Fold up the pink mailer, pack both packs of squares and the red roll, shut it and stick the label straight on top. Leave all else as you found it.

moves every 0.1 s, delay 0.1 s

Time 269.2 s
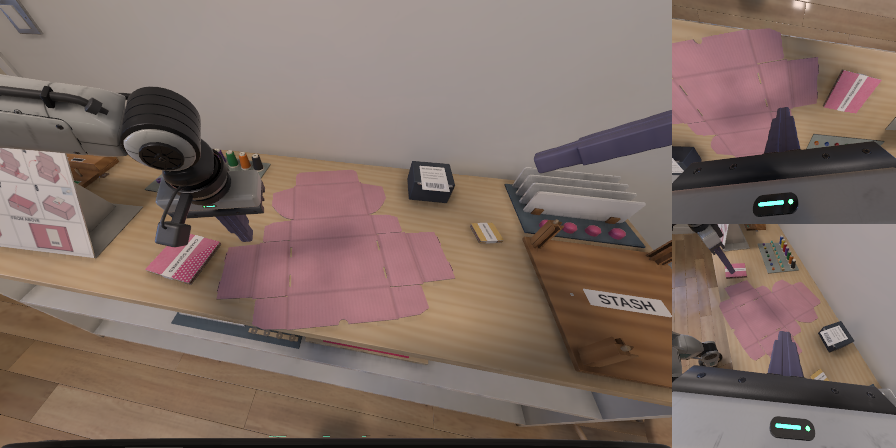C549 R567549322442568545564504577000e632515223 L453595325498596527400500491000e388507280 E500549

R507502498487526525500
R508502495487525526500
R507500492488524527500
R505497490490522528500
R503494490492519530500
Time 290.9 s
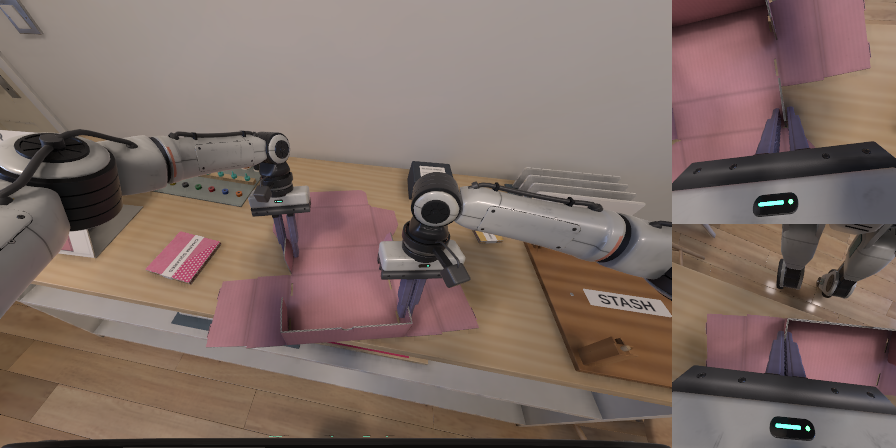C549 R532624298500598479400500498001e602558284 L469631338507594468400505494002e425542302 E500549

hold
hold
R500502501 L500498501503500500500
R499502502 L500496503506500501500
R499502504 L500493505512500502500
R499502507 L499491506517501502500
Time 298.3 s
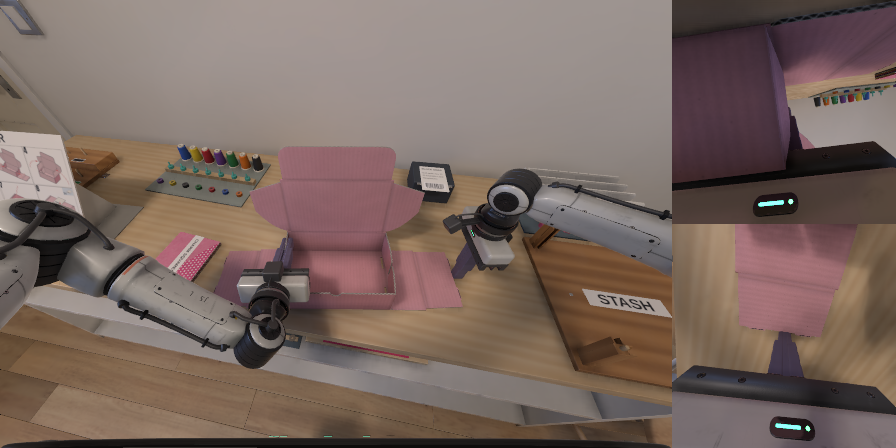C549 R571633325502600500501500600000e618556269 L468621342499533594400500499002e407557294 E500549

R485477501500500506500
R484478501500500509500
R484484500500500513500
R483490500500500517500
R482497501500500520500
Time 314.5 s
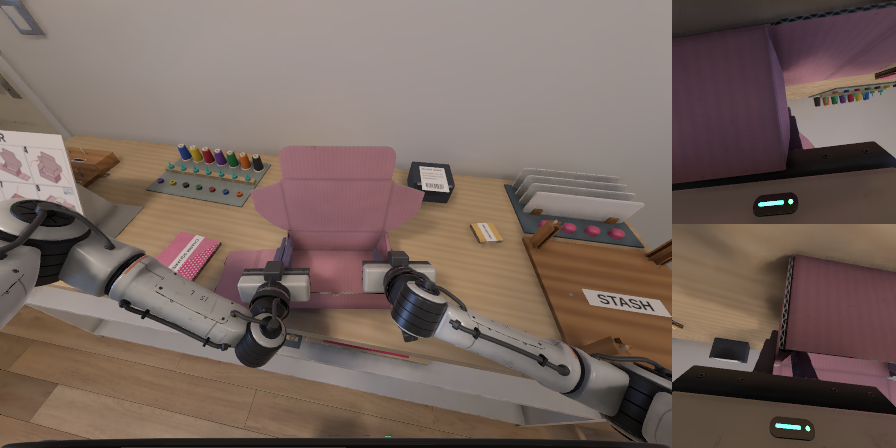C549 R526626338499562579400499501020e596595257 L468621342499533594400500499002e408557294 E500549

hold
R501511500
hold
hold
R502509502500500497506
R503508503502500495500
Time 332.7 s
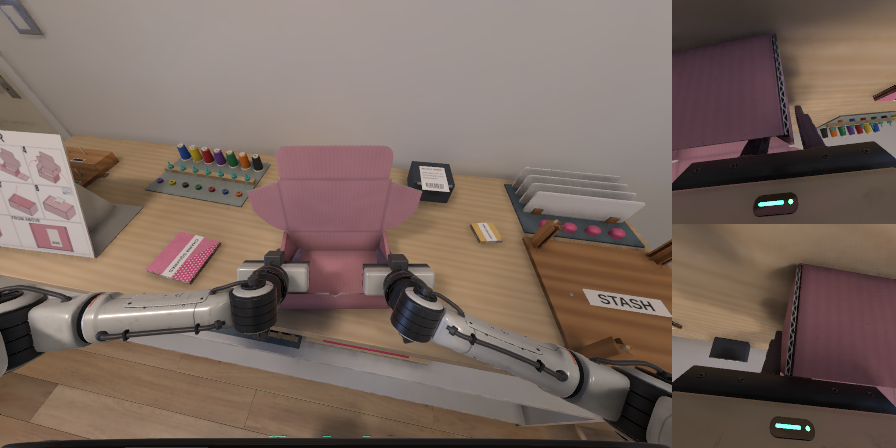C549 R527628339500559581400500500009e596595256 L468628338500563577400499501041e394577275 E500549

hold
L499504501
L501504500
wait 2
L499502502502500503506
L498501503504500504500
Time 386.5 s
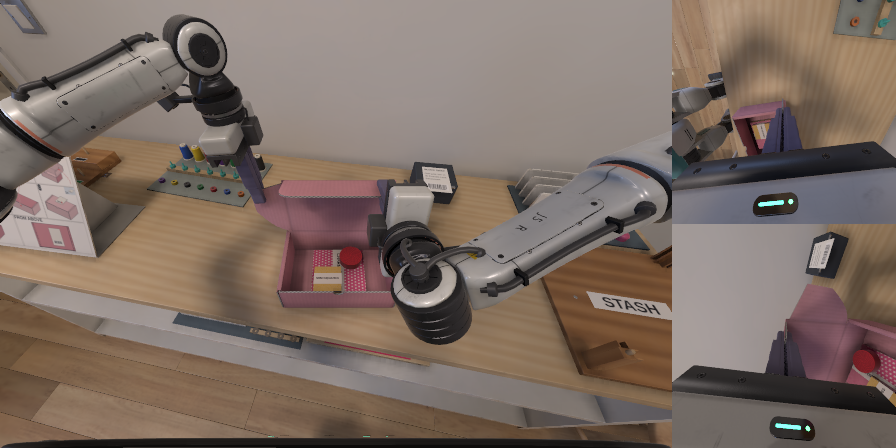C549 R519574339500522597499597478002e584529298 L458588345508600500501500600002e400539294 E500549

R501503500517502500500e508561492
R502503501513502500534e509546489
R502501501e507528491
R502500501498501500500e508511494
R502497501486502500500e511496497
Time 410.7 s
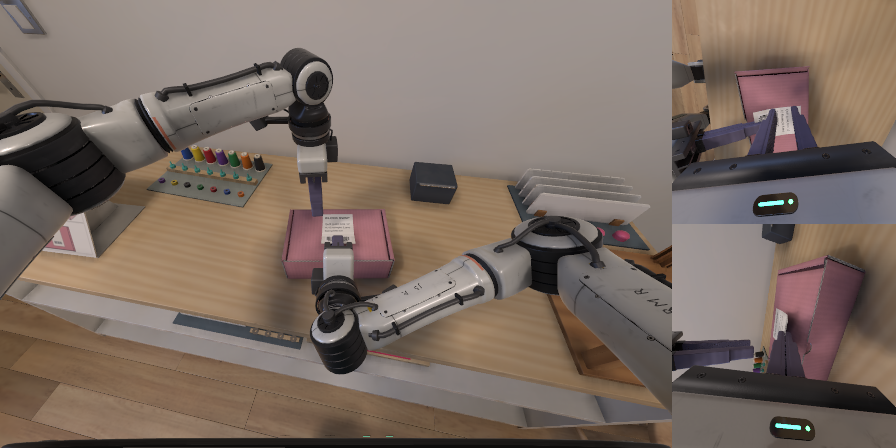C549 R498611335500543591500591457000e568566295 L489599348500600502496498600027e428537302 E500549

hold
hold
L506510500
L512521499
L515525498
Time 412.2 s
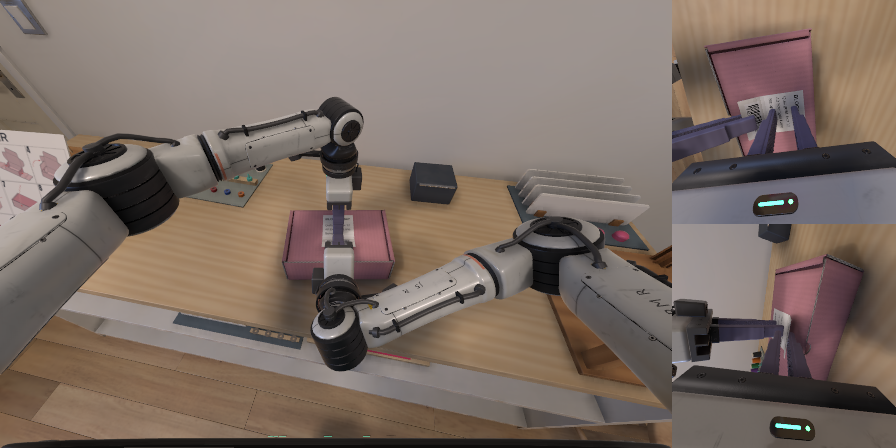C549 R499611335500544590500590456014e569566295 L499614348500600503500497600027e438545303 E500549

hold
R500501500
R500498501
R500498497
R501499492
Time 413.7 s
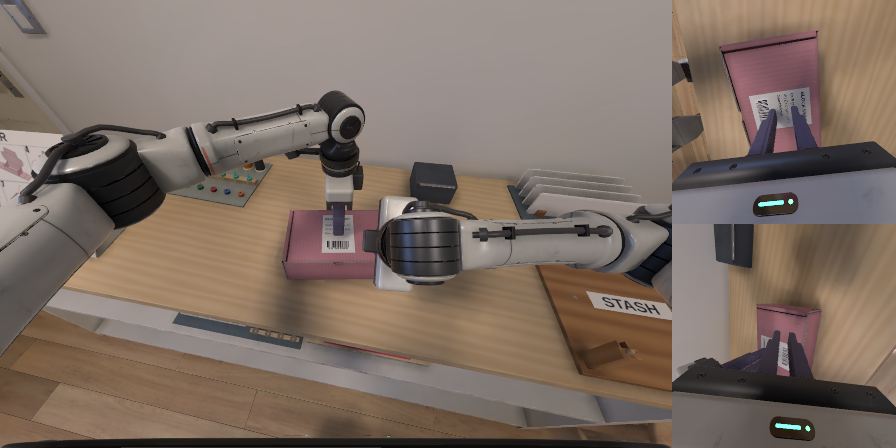C549 R521600327501580560488560421015e595556290 L499610343500600504499496600027e434542303 E500549

R542489513493521514500 L500512491
R539489512494520513500 L500512497
R524493507497512507500 L500510499
R508498503499504502500 L500508500
R500500501500501500500 L500507500
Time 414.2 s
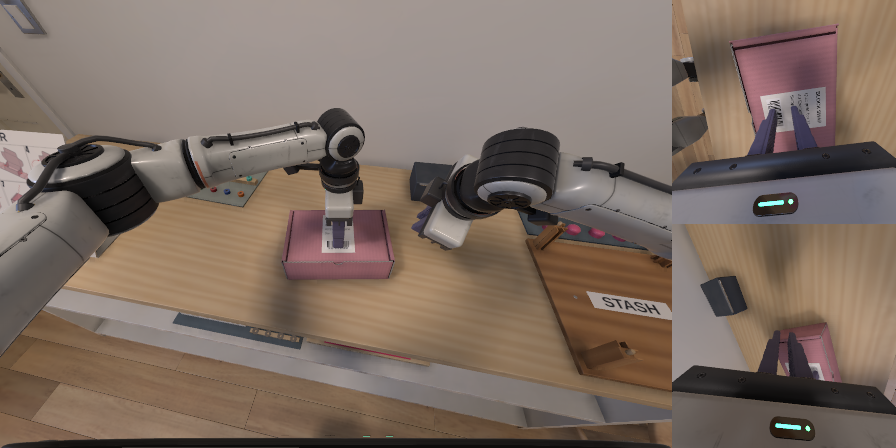C549 R541594333499587550451543425015e611553278 L498614338500600503499497600027e431545302 E500549

hold
hold
hold
hold
R499502501
hold
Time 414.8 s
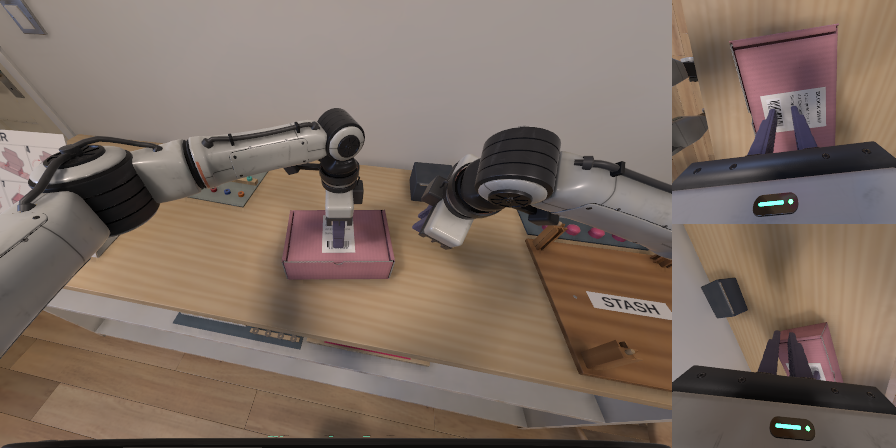C549 R541594333500587550450543425015e611553278 L499614339500600503499497600027e432545302 E500549

R500501501
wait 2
R502497500500500500540 L500495500
R503494499500500500540 L499483500500501500540
R504492498500500500540 L496474500500500500540
R504492498500500500540 L489473498500500500540e488485500
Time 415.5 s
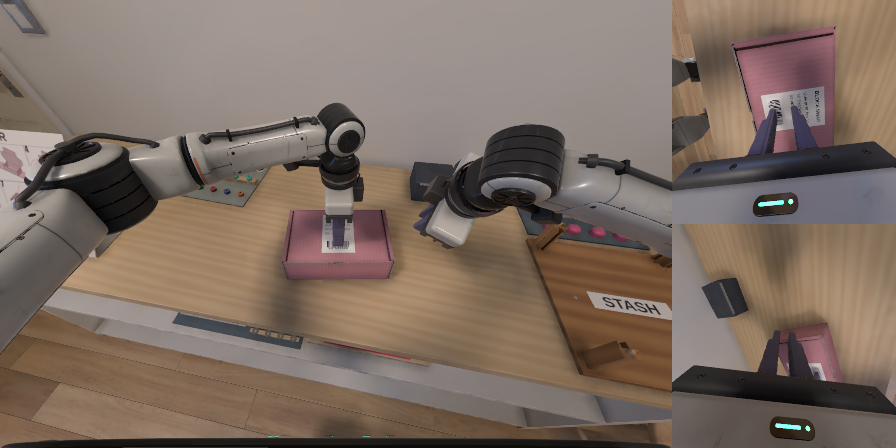C549 R541593333500587550450543425015e611552278 L498611338500600503500497600027e431543302 E500549

R504493498500500500540 L476474496500500500540e475484498
R504493498500500500540 L464476493500500500525e464486495
R504492498500500500525 L456477491
R504492498 L453478491
R504493498 L453478491
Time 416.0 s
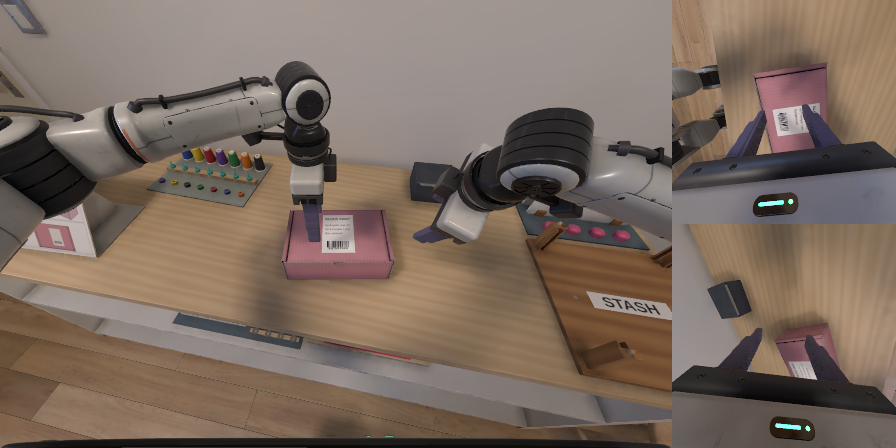C549 R544588332500587550450543425080e613550276 L481596335500600504500496600080e411535299 E500549

R504493499 L453478491
R503493498 L453478491
R503493498 L456480491
R502496499 L473488494
L491496499
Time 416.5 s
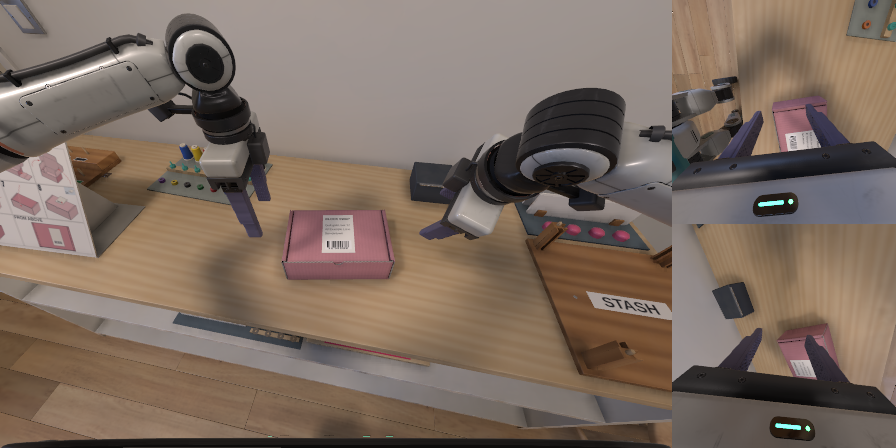C549 R546584331500587550450543425080e615548276 L457585330501600504500496600080e393532290 E500549

hold
hold
hold
hold
L500501500
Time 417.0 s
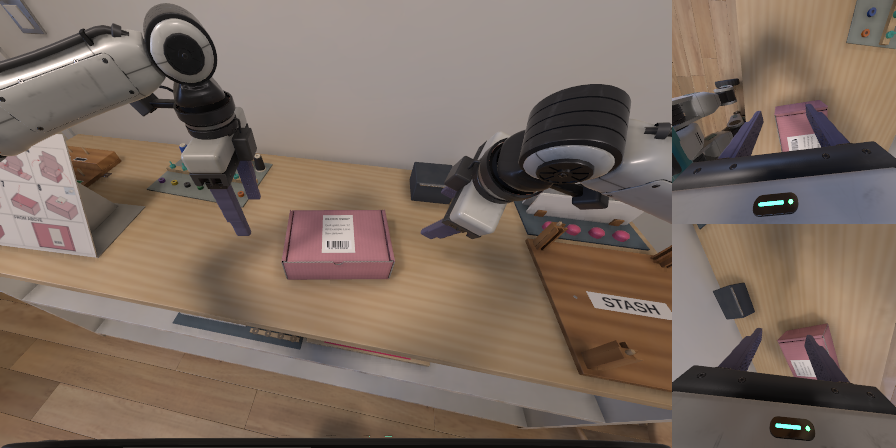C549 R546584331500587550450543425080e615548276 L456585330500600503500497600080e393532290 E500549

hold
hold
hold
hold
hold
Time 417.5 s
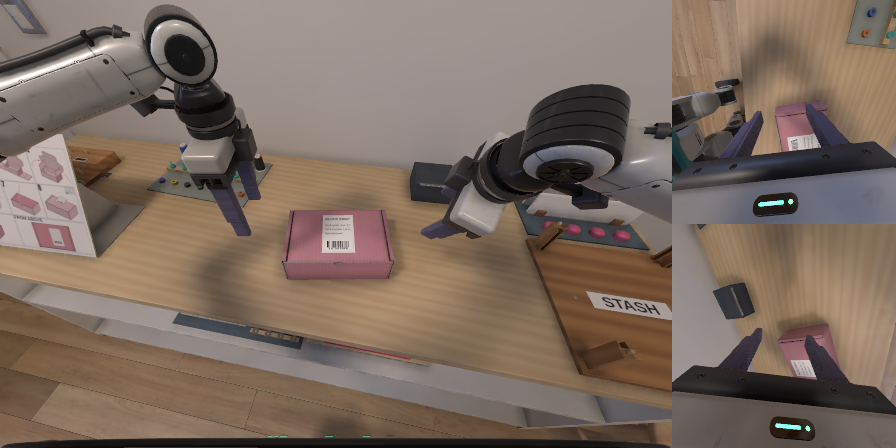C549 R546584331500587550450543425080e615548276 L456585330500600503500497600080e393532290 E500549

done
